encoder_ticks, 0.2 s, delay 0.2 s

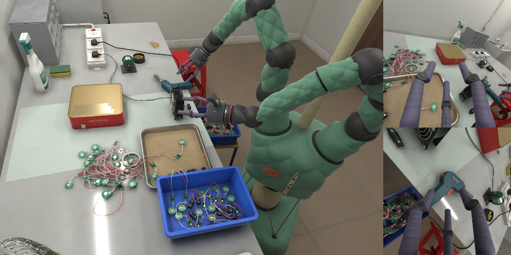R joints 119 -19 34 109 68 52 -38, -17 -618 80, 47 -41 -78, 59 -51 63, 58. L joints -55 30 28 98 148 39 58, 337 -423 215, 19 -97 -17, -63 -26 74, 54. Torso joints 39. Camera 985 -111 842, -65 -28 -71, -47 88 9
3407,1831,2439,3292,2827,2642,1614,58,1426,2390,2362,3166,3731,2491,2713,54,39

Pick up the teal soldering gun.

3391,1844,2454,3285,2847,2622,1597,58,1426,2390,2363,3165,3731,2491,2712,54,39
